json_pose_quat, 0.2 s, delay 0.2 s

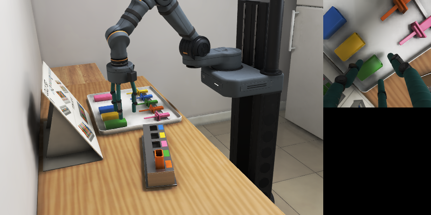R 560 89 66, -1 -8 -100, -100 -7 1, 72. Base. Camera 770 1317 568, -27 -89 -37, -95 30 -4
{"arm": {"position": [0.560, 0.089, 0.066], "rotation": [0.031, 0.730, -0.682, 0.025], "gripper": 0.072}, "base": [0.000, 0.000, 0.000]}

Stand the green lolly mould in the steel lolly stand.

{"arm": {"position": [0.562, 0.085, 0.058], "rotation": [0.001, 0.704, -0.711, 0.001]}}
